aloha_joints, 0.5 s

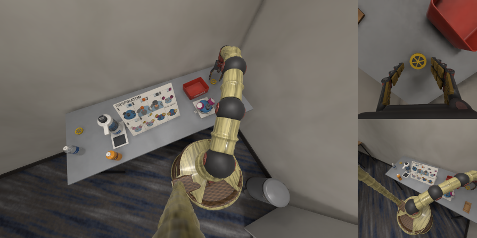R joints 27 65 10 46 1 59 5, 753 -368 53, 0 1 -100, 53 85 1, 81. Torso joints 266. Base. Camera 39 172 935, 40 -10 -91, -25 -97 0
[0.474, 1.132, 0.170, 0.806, 0.009, 1.030, 0.082, 0.62, 0.266, 0.000, 0.000, 0.000]

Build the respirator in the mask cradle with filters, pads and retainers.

[0.472, 1.174, 0.178, 0.785, 0.009, 0.999, 0.084, 0.62, 0.266, 0.000, 0.000, 0.000]
